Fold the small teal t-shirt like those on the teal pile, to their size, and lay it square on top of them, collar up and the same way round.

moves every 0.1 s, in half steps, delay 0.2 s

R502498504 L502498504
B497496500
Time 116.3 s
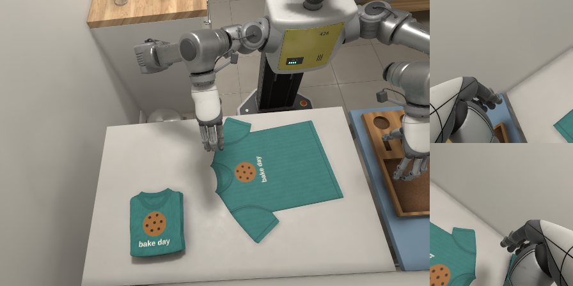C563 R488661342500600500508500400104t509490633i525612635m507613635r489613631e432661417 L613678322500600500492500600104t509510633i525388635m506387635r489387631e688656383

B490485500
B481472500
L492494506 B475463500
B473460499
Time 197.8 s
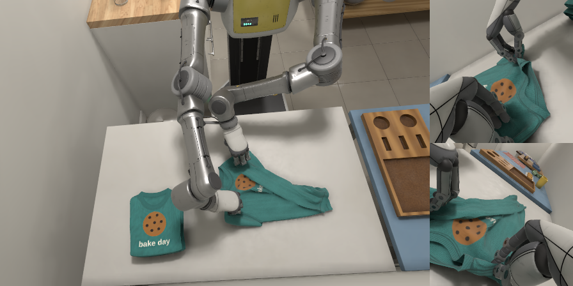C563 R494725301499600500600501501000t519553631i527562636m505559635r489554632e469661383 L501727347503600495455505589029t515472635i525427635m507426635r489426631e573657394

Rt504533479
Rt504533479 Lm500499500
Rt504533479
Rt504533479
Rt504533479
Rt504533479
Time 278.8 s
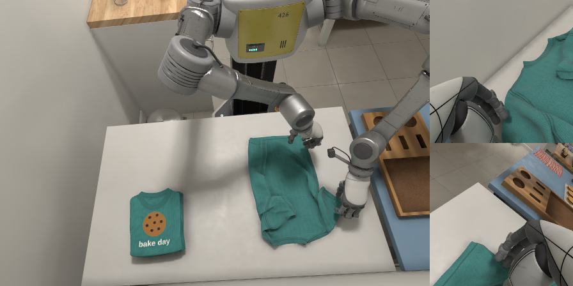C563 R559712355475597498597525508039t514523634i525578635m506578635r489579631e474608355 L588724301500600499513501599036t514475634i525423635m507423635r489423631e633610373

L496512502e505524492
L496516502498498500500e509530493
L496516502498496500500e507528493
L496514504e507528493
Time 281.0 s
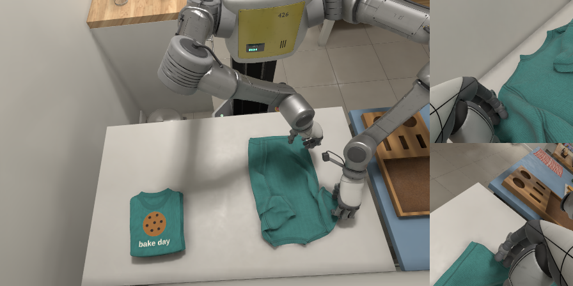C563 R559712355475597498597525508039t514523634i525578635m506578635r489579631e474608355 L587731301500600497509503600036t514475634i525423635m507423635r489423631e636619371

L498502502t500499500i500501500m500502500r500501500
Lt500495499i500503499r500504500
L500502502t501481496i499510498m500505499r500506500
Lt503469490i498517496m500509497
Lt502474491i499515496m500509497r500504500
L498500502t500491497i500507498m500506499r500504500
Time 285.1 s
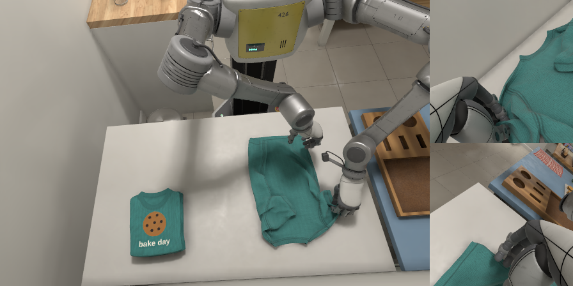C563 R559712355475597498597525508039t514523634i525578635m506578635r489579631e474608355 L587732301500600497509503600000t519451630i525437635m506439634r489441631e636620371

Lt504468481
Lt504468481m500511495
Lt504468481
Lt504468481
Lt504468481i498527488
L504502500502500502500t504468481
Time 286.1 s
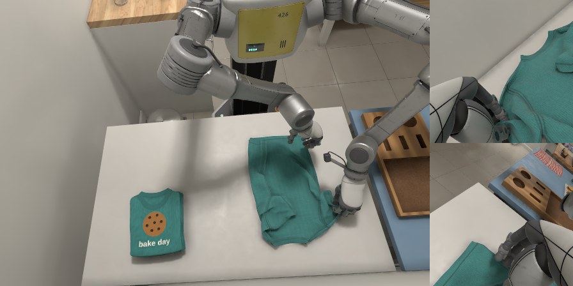C563 R559712355475597498597525508039t514523634i525578635m506578635r489579631e474608355 L588731300497600499509502600000t519451631i523437636m506440634r489444631e640621372

L507460489503500510500t504467480e513490511
L495448488t504467480e503480508
L481438486502500502500t504467480e492474503
L461430485t504467480e482472499
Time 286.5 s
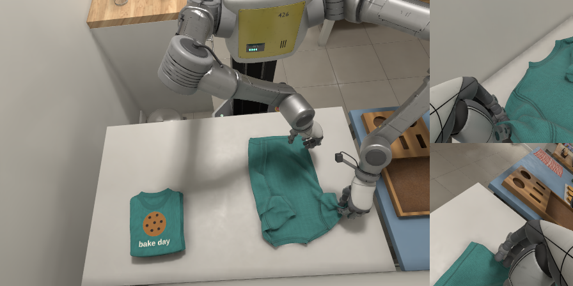C563 R559712355475597498597525508039t514523634i525578635m506578635r489579631e474608355 L590723298490600501509500600000t519451631i523437636m506440634r489444631e643618376

L449430488t504467480e478478494
L444442494500500498500t504467480e477484492
L448456496498500496500t504467480e465482487
L450466498499500492500t504467480
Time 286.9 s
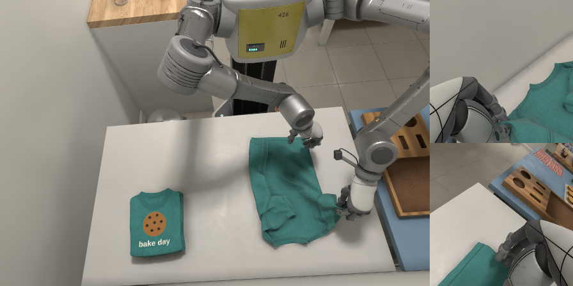C563 R559712355475597498597525508039t514523634i525578635m506578635r489579631e474608355 L580709295490600502510499600000t519451631i523436636m506440634r489444631e640613376

L454472498499500490500t504467480i497528487
L460482499499500490500t504467480
L466490499499500492500t504467480
L476494500498500494500t504467480
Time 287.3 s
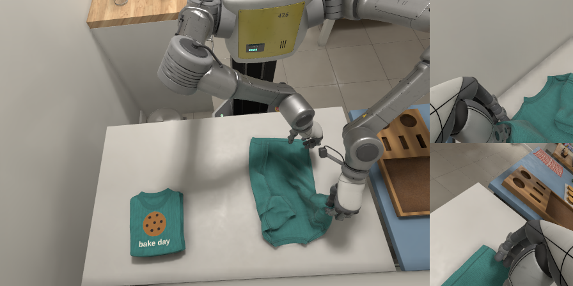C563 R559712355475597498597525508039t514523634i525578635m506578635r489579631e474608355 L571704294497600501510499600000t519451631i524437636m506440634r489444631e631608373

L486496501498500496500t504467480r500501500
L492498501500500498500t504467480
Lt504467480
Lt504467480
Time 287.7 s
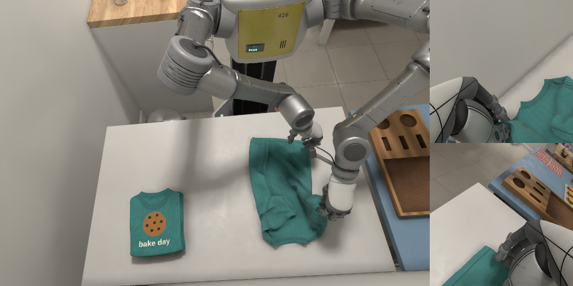C563 R559712355475597498597525508039t514523634i525578635m506578635r489579631e474608355 L567703293500600501510499600000t519451631i524437636m506440634r489445631e627607371

Lt504467480
Lt504467480
Lt504467480
Lt504467480
R504500502500500502500 L498498504500504500500t504467480
R508502503500500504500 L498496502502510500500t504467480
R516504501498500506500 L500496502504516498500t504467480
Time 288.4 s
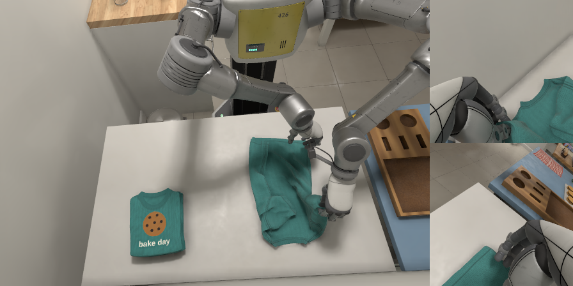C563 R559712355475597498597525508039t514523634i525578635m506578635r489579631e474608355 L567703293500600501510499600000t519451631i524437636m506440634r489445631e627607371

R520506502498500506500 L500498502506522498500t504467480e496500498
R526510502499500508500 L498498502506526498500t504467480e498504496
R528512498499500510500 L498496500508530499500t504467480e490500495
R528516496499500510500 L498496500508530497500t504467480e490502495
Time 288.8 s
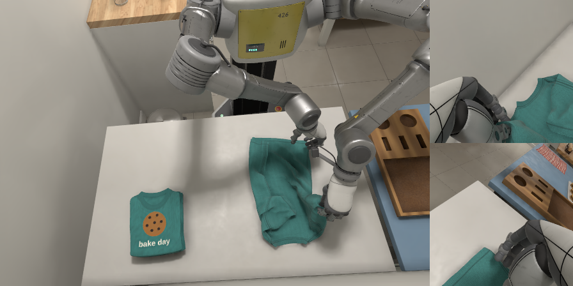C563 R563714355471596497595529508039t514523634i525578635m506578635r489579631e482608355 L567703294501600504524496597000t519451631i524437636m506440634r489445631e627606372

R527518494499500510500 L498496500506528496500t504467480e495510494
R523520492497500510500 L496498502504526498500t504467480
R519522489497500508500 L498498504504524498500t504467480
R513528487500500506500 L498498504504520496500t504467480m500513494
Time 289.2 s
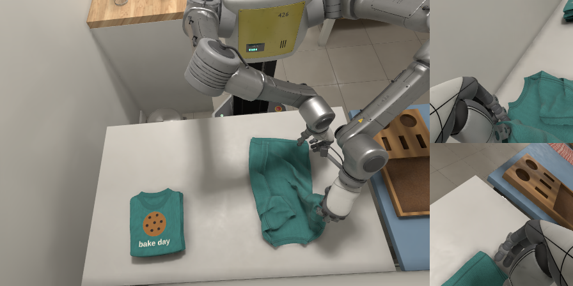C563 R568717353464593497593536508039t514523634i525578635m506578635r489579631e490611355 L567703293504600509542490590000t519450631i525437636m506440634r489445631e626606371

R511532483500500506500 L498498502504518496500t504467480
R510534481498500506500 L496498502502516496500t504467480
R505530482498500504500 L498498502502512498500t504467480
R497518490 Lt504467480
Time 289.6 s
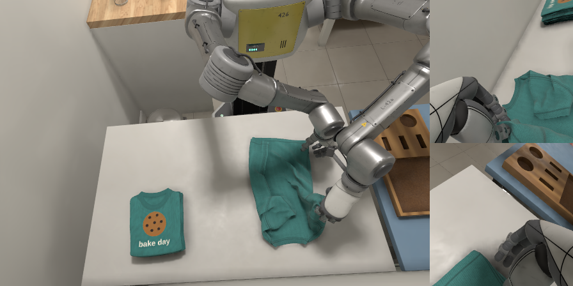C563 R572723350458591497591542508039t514523634i525578635m506578635r489579631e497617354 L567703293507599511556487582000t519450631i525437636m507440635r489445631e626608371

R486508497e498504498 Lt504467480
R474500500 Lt504467480
R466498501 Lt504467480
R472500504500500500500 Lt504467480
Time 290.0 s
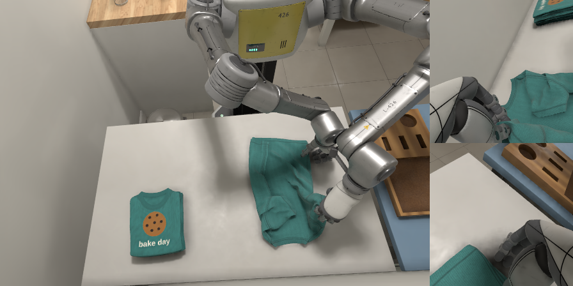C563 R571728347457590496590544507039t514523634i525578635m506578635r489579631e498620353 L567703293509599512560485579000t519450631i525437636m507440635r489445631e627610370

R481500507 Lt504467480
R491498513 Lt504467480
R496496520 Lt504467480
R498496522 Lt504467480
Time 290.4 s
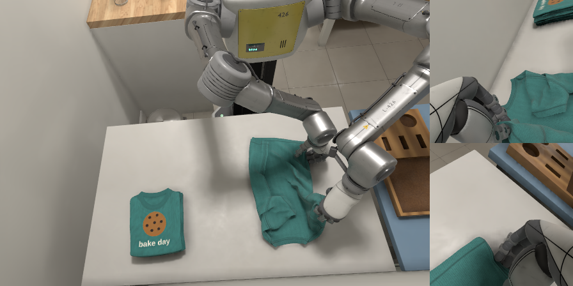C563 R566728348457590496590543507039t514523634i525578635m506578635r489579631e495618353 L567703293509599512560485579000t519450631i525437636m507440635r489445631e627610370

R498496520 Lt504467480
R499496516 Lt504467480
R499498512 Lt504467480
Lt504467480
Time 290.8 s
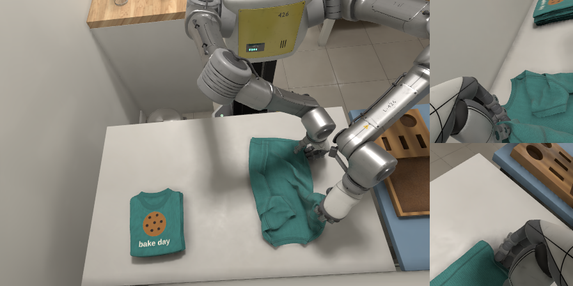C563 R566728352456590496590544507039t514523634i525578635m506578635r489579631e496617354 L567703293509599512560485579000t519450631i525437636m507440635r489445631e627610370

Lt504467480
Lt504467480
Lt504467480
Lt504467480
Rm500499500 Lt504467480
R498498504500500496500t500501500i499499500r500499500 Lt504467480
R496498504501500490500 Lt504467480
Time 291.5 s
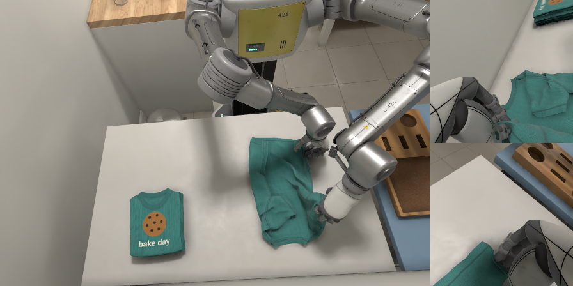C563 R566728352457590496590544507039t514523634i525578635m506578635r489579631e496617354 L567703293509599512560485579000t519450631i525437636m507440635r489445631e627610370

R494500504501500482500i500499500 Lt504467480
R492500503502500476500e451512490 Lt504467480
R490502505502500470500 Lt504467480
R490504505503500466500 Lt504467480
